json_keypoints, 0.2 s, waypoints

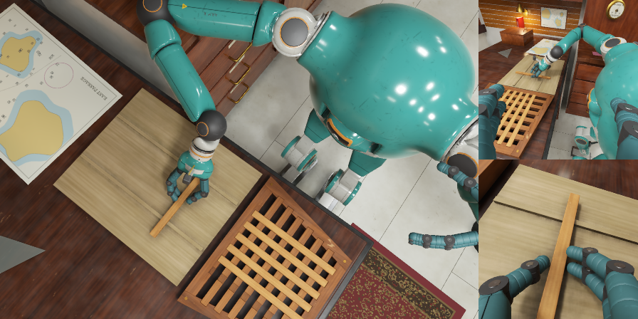R 525 -231 812, 65 8 -76, 32 -93 18, 20, tips 0 -19 145, 12 18 146, -12 18 147. L 267 204 1128, 19 -91 -38, -98 -21 3, 126, tips 0 75 145, 12 -74 147, -12 -74 147. Base. Camera 601 21 1836, -23 -19 -95, -64 77 0
{"right": {"points": [446.8, -240.5, 902.9, 518.2, -212.0, 808.6, 531.1, -249.6, 815.7], "thumb": [0.0, -19.4, 145.4], "index": [11.5, 17.9, 146.5], "middle": [-11.5, 18.3, 147.1]}, "left": {"points": [244.9, 312.4, 1173.4, 196.1, 188.0, 1130.1, 338.7, 219.4, 1125.7], "thumb": [0.0, 75.1, 145.4], "index": [11.5, -74.1, 146.5], "middle": [-11.5, -74.1, 146.5]}, "base": [0.0, 0.0, 0.000]}

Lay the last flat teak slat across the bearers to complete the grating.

{"right": {"points": [447.5, -239.9, 904.2, 519.7, -215.9, 810.0, 529.9, -245.5, 815.7], "thumb": [0.0, -15.4, 145.4], "index": [11.5, 17.8, 146.5], "middle": [-11.5, 9.0, 146.4]}, "base": [0.2, 0.0, 0.000]}
